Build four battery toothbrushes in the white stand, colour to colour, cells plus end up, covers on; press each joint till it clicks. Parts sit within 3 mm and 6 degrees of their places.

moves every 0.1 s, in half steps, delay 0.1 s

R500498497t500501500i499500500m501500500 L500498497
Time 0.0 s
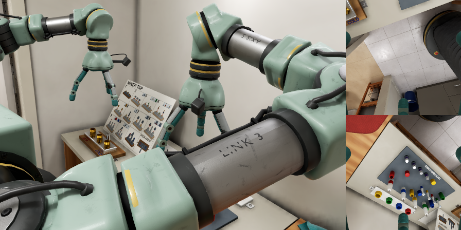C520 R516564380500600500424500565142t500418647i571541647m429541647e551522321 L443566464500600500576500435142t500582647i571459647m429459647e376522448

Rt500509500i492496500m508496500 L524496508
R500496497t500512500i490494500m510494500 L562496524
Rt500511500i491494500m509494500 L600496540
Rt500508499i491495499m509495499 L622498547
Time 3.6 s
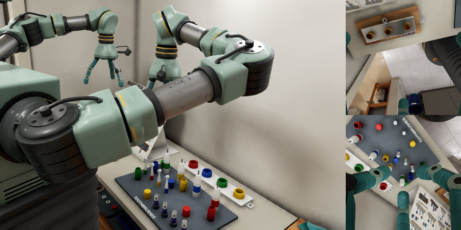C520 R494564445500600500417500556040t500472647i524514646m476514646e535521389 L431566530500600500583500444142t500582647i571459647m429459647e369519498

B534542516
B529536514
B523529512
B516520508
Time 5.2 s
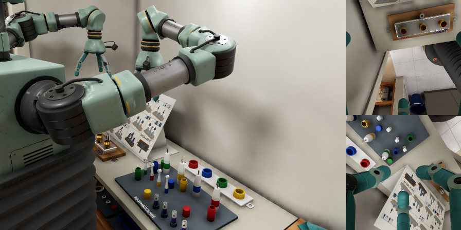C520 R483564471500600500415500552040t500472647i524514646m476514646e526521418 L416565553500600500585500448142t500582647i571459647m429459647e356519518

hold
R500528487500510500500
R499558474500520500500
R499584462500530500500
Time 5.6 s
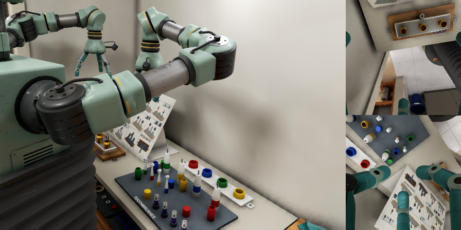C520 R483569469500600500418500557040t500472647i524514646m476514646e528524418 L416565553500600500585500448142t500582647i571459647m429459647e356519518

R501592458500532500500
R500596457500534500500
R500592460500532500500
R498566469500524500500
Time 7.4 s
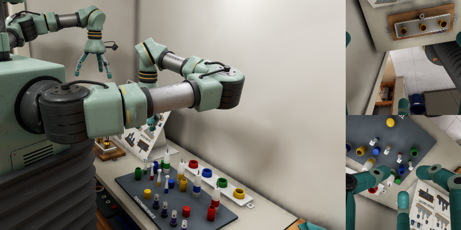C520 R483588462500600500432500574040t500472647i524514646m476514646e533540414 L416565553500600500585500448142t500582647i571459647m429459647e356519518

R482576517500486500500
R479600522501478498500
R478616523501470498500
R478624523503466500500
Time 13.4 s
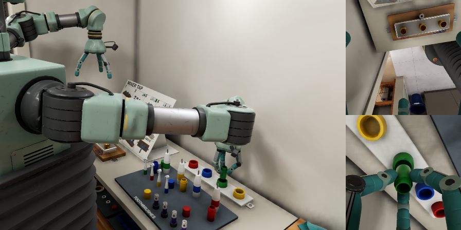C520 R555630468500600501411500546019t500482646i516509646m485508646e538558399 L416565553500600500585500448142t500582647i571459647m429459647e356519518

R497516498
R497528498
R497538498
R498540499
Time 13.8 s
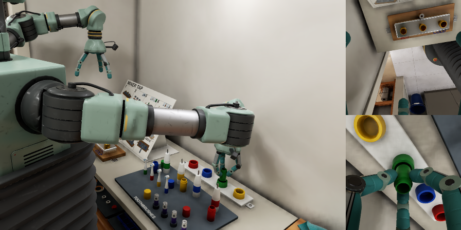C520 R555635468500600500411499546019t500482646i515509646m485508646e538560400 L416565553500600500585500448142t500582647i571459647m429459647e356519518

R498530499500500497500
R498516499
hold
R497500498500500500500
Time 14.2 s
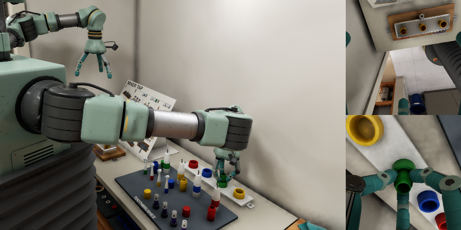C520 R556638468501600500411500547019t500482646i515509646m485508646e538563400 L416565553500600500585500448142t500582647i571459647m429459647e356519518

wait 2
Rt500507497i492495496m508495496
R498496499t500502499i497498499m503498499
Rt500499500i501500500m499500500
R498492499t500498500i502501500m498501500
R498470499t500497500i503502500m497502500
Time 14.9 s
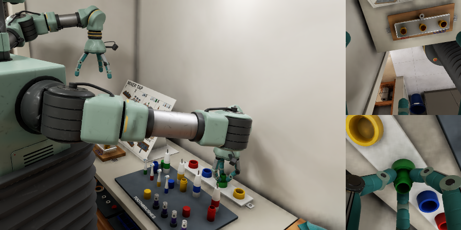C520 R555637468500600500411500547023t500480646i517509646m483509646e538563401 L416565553500600500585500448142t500582647i571459647m429459647e356519518

R496442492500498500500t500496500i503502500m496502500
R488418466500492500500t500492500i506504500m493504500
R476406435500484500500i506504500m494504500e522442434
R467410405500474500500
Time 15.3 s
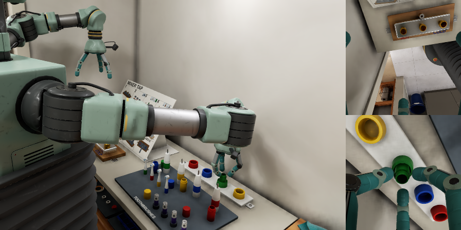C520 R554626463501600500409500542037t500472646i523513646m477513646e540557395 L416565553500600500585500448142t500582647i571459647m429459647e356519518

R458420386500464500500
R455436374500458500500
R453448367499452502500
R451466363499450502500
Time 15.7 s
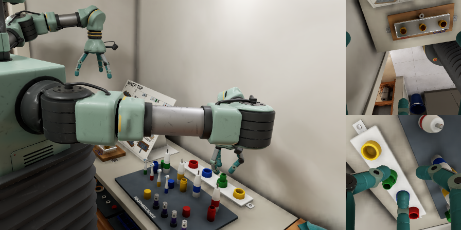C520 R548616446501600501403501524040t500472646i524514646m476514646e542550375 L416565553500600500585500448142t500582647i571459647m429459647e356519518

R449486364499450502500
R454524375499452502500
R461558393499456502500
R472578424499464502500
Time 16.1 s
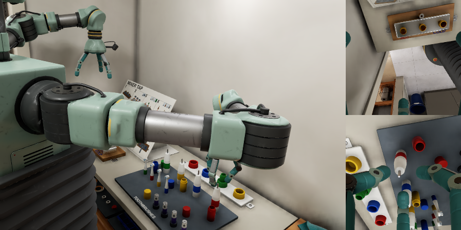C520 R540620424500600501400500495040t500472646i524514646m476514646e540550355 L416565553500600500585500448142t500582647i571459647m429459647e356519518

R482578454500472500500
R488556479
hold
hold
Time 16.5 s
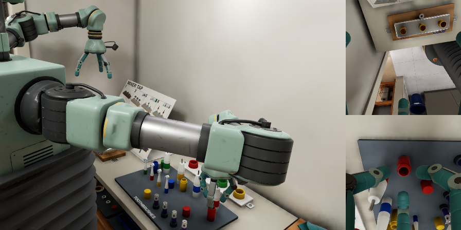C520 R538629421500600501401500485040t500472646i524514646m476514646e539553351 L416565553500600500585500448142t500582647i571459647m429459647e356519518

hold
hold
hold
R500526500t500504500i497499500m503499500
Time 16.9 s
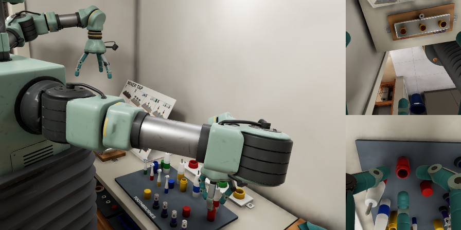C520 R538629420500600501401500485040t500472646i524514646m476514646e539553351 L416565553500600500585500448142t500582647i571459647m429459647e356519518

R500554500t500510500i491495500m509495500
R498558499t500503499i497498499m504498499
R498542499t500502500i499499500m501499500
Rt500504500i497498500m503498500
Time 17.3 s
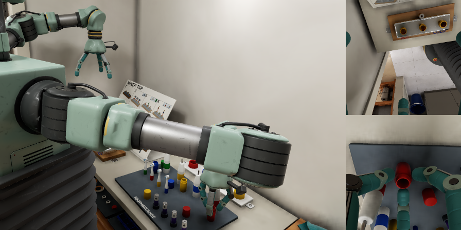C520 R539637420500600500401500485030t500477646i520512646m480511646e539555353 L416565553500600500585500448142t500582647i571459647m429459647e356519518

Rt500503501i498499501m503499501
Rt500504501i497498501
Rt500501500i499499500m502499500
Rt500506498i494496497m506496497
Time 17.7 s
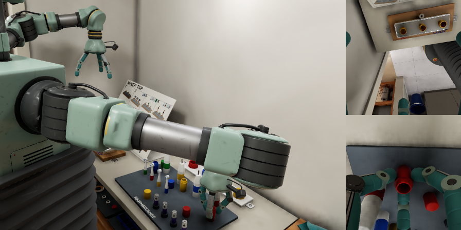C520 R539638420500600501401500485024t500481647i518510647m483510647e539556353 L416565553500600500585500448142t500582647i571459647m429459647e356519518

R497492500
R497470500
R497438500t500506497i493497497m507496497
R498400499t500507497i492496497m508495497e500468490
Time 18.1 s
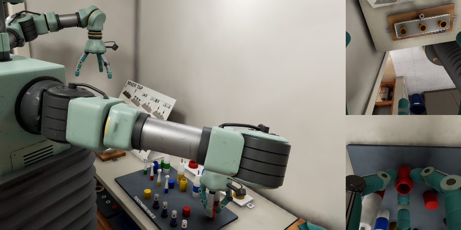C520 R539635421500600501401500485021t500482646i517509646m484509646e539555352 L416565553500600500585500448142t500582647i571459647m429459647e356519518

R496374502i491495496m509494496e500462493
R494362518t500507497e502460511
R492368541t500508497i490495496m509494495e508462539
R488396579t500509496i489494495m510493494
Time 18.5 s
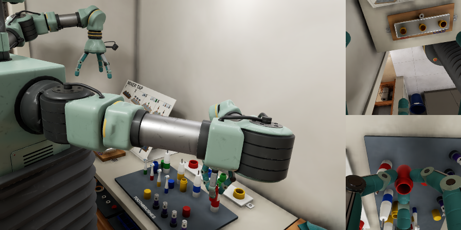C520 R538615423500600501401500485020t500483646i516509646m485509646e539549352 L416565553500600500585500448142t500582647i571459647m429459647e356519518

R484430611t500510496i488494494m512492494
R481468636t500509496m511493494
R481494646
R479514647t500508496i489494495m510493495
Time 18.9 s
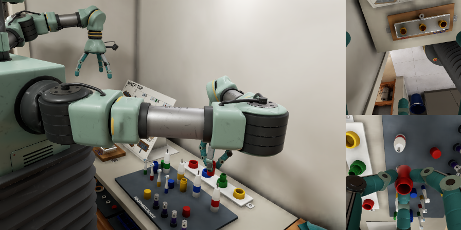C520 R537608442500600500401500485019t500483646i516509646m485509646e542546371 L416565553500600500585500448142t500582647i571459647m429459647e356519518

R478526646500500500500
R477538643
R479544642
R480550640
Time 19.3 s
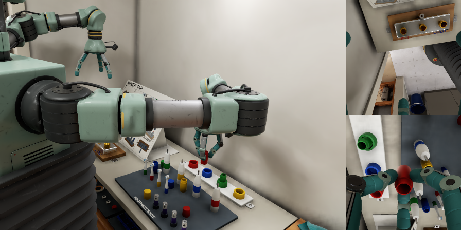C520 R534614468499600500401499485020t500483646i516509646m485509646e540548395 L416565553500600500585500448142t500582647i571459647m429459647e356519518

R480554640
R481560638t500509496m511493494
R481562631
R483560612
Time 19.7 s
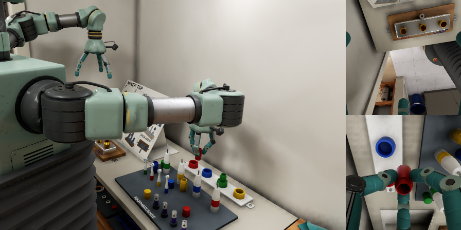C520 R532622487499600499401499485019t500483646i516509646m485509646e532554417 L416565553500600500585500448142t500582647i571459647m429459647e356519518

R487552588
R490534553
R495516526
hold
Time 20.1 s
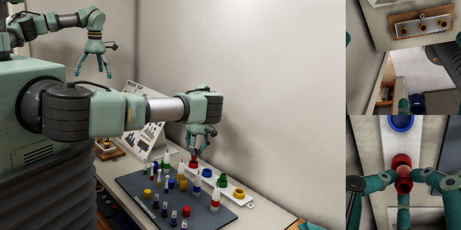C520 R530629499500600500401500485019t500483646i516509646m485509646e524558429 L416565553500600500585500448142t500582647i571459647m429459647e356519518

hold
R500498497
hold
hold
hold
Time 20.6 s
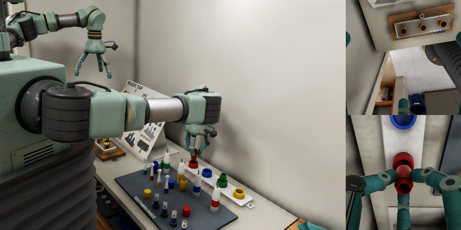C520 R530630499500600500401500485019t500483646i516509646m485509646e524558429 L416565553500600500585500448142t500582647i571459647m429459647e356519518

hold
R501496496
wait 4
R498502496
R497506498
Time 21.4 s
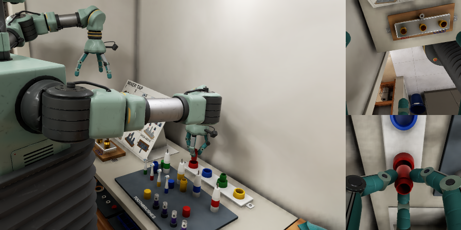C520 R531629499500600500401500485019t500483646i516509646m485509646e524558429 L416565553500600500585500448142t500582647i571459647m429459647e356519518

R497520498
R498530499501500498500
R500540497
R500542497
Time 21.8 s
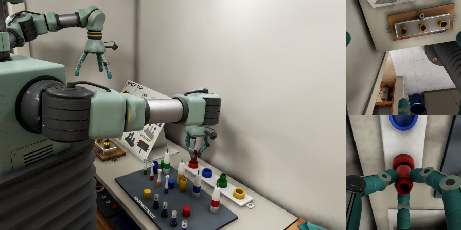C520 R530633499500600500401500485019t500483646i516509646m485509646e524561429 L416565553500600500585500448142t500582647i571459647m429459647e356519518

R498530496
hold
R498504496
hold
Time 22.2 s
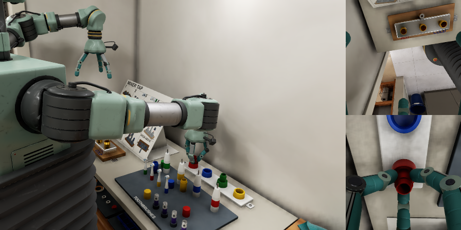C520 R530638499501600501401501485019t500483646i516509646m485509646e523563429 L416565553500600500585500448142t500582647i571459647m429459647e356519518

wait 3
R500500497
hold
hold
Ri488494494
hold
hold
Rt500504498i494497497m506496497
R498498496t500500501i500500501m501500500
Rt500498500i501501500m499501500
R498492496t500497500i502501500m498501500
R500472497t500496499i503502499m497502499
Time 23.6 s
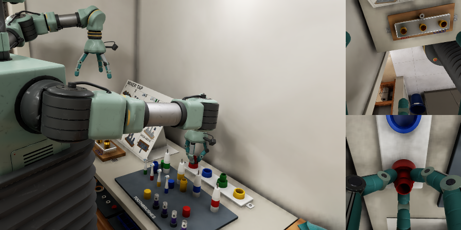C520 R530638499501600501401501485023t500481647i517510646m484510646e523564429 L416565553500600500585500448142t500582647i571459647m429459647e356519518

R498442496500498500500t500492500i507504500m492504500
R494408495500492500500 L498496496
R484382491500484500500m494503501
R471370486500476500500t500498500
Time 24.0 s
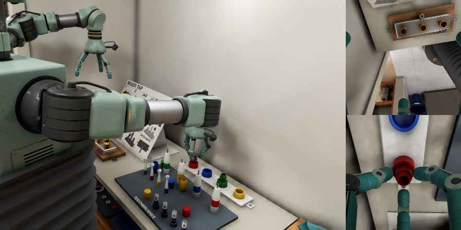C520 R530629499501600501401501483037t500473646i523513646m477513646e525557428 L416565553500600500585500448142t500582647i571459647m429459647e356519518

R460368480500470500500t500499500
R442376474497466500500t500499500
R425388466497464500500
R406410459499462502500
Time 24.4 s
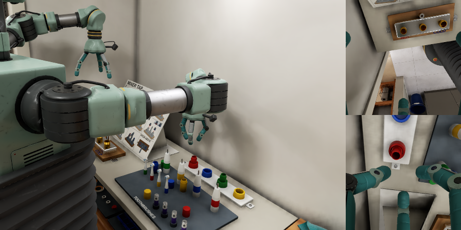C520 R524609496501600501405501468040t500472646i524514646m476514646e527544425 L416565553500600500585500448142t500582647i571459647m429459647e356519518

R392436451500462500500
R386476449500462500500
R386514449500462500500
R396556455499462502500
